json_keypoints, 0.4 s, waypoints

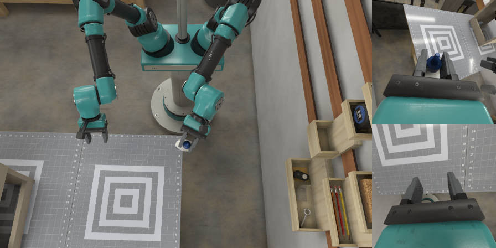R 714 -337 163, 51 4 -86, 5 -100 -1, 56. L 780 14 259, 76 -46 -47, -41 -89 21, 29. Camera 1121 9 1253, -39 1 -92, 1 100 0
{"right": {"points": [653.2, -341.5, 266.7, 712.3, -299.2, 164.0, 716.0, -375.1, 163.0]}, "left": {"points": [689.4, 69.2, 315.0, 770.2, -7.6, 264.2, 790.2, 36.0, 253.8]}}

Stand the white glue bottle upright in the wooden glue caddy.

{"left": {"points": [709.7, 150.9, 333.7, 799.0, 135.8, 254.3, 799.6, 157.2, 253.8]}}
